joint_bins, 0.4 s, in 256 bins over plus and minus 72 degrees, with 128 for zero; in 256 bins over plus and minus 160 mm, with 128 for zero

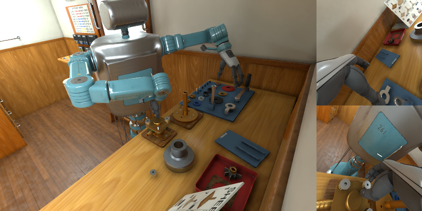R joints 95 10 -93 89 -56 87 87, 354 6 942, 0 1 -100, -98 19 0, 30, tips 15 24 124, 24 69 125, 6 69 125. L joints 121 86 -98 128 75 -73 45, 444 356 1052, 0 0 -100, -100 0 0, 96, tips 15 12 123, 24 -106 124, 6 -106 125. Torso joints 278. Base. Camera 959 -231 1397, -78 33 -54, 44 89 -9

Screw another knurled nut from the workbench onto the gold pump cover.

132 105 125 117 115 165 65 83 128 128 128 128 128 128 128 128 128 128 128 128 128 128 128 128 255 128 128 128 128 128 128 128 128 128 128 128 128 128
